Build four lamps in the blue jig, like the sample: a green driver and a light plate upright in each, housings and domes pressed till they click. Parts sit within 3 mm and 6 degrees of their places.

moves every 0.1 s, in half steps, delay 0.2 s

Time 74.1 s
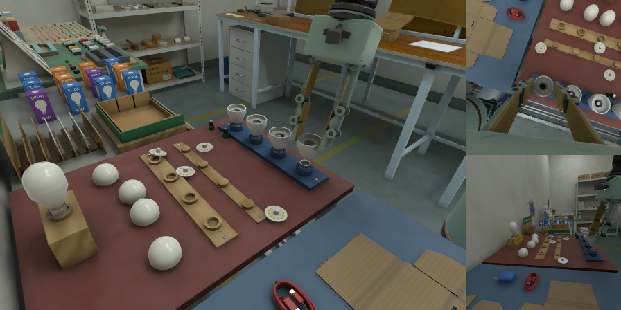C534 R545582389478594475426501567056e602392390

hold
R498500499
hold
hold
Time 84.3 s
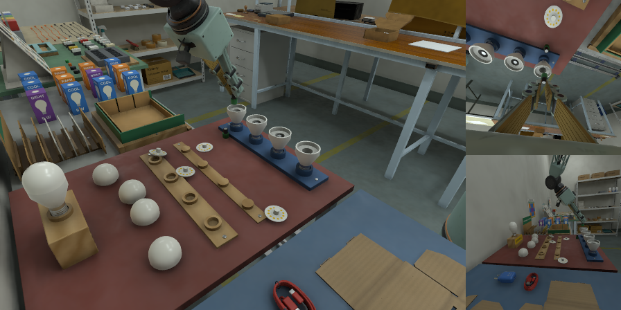C534 R502573440539580545425499566012e553425382

R500506500
hold
hold
R500512500
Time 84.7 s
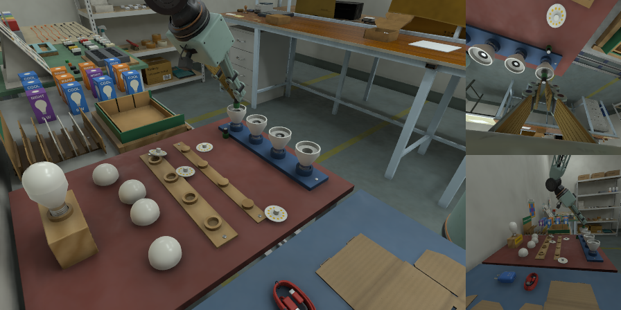C534 R502576440540580545425500567012e552426383

R500524500
R499534502
R500534500
R500528500
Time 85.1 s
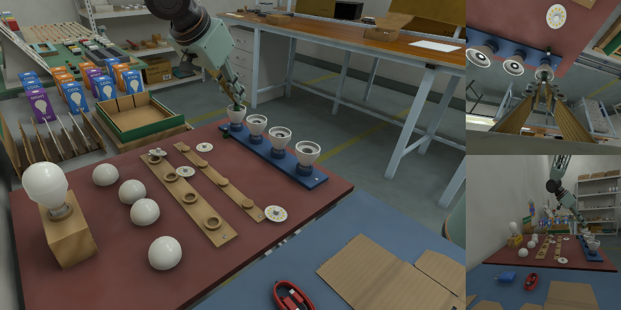C534 R502580440540580545426500567012e550429383

R498518499499500502510
R498508499499500502505
R500502500
hold
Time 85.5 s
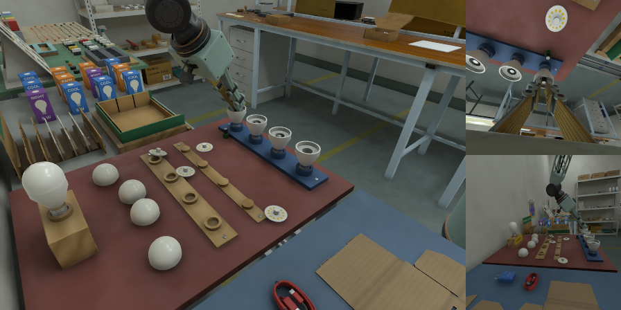C534 R502584440540580545426500567016e548431384

hold
hold
hold
hold
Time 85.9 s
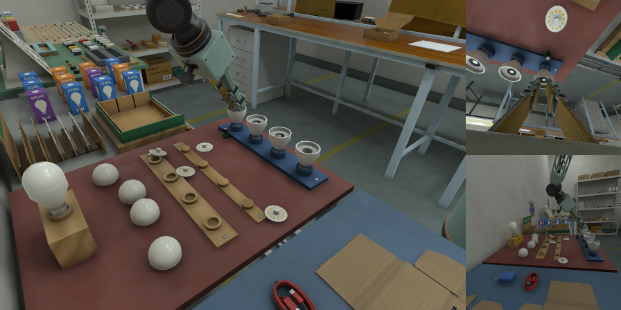C534 R502584440540580545426500567018e548431384

R500482500
R495464496500500500514
R481458478
R462474460
R449514447
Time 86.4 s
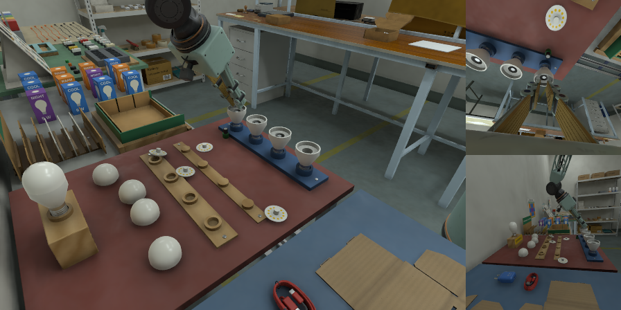C534 R502579440540580544426500567019e550428382

R451554449
R471578470
R494574493
R505552508
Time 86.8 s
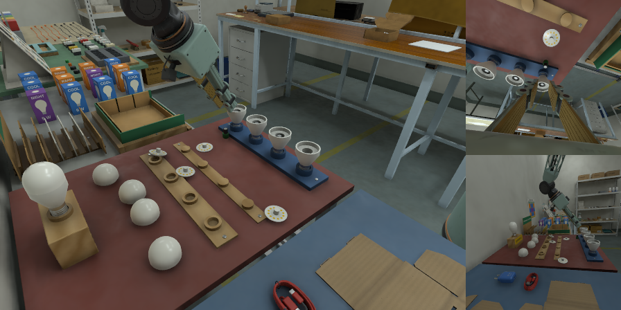C534 R493582431540580544426500567032e545433378

R507532509
hold
R501504503
R500500500
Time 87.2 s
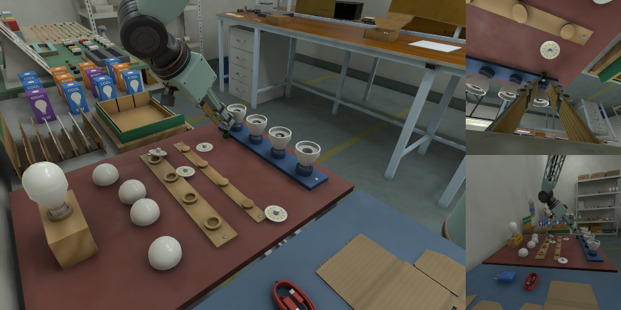C534 R493594431540580545426500567032e539441379

hold
R502502501
R505510504
R509518510500498500478
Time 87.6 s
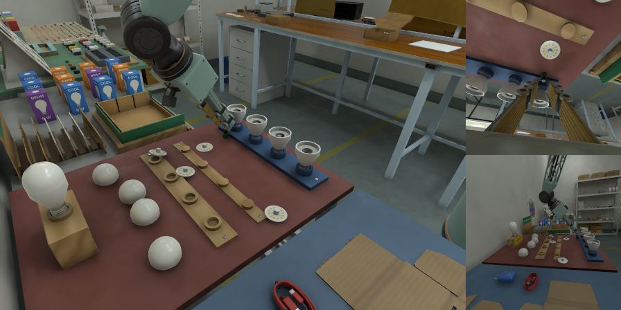C534 R493594431540580545426500567032e539440379

R507516509
R505508504
hold
hold
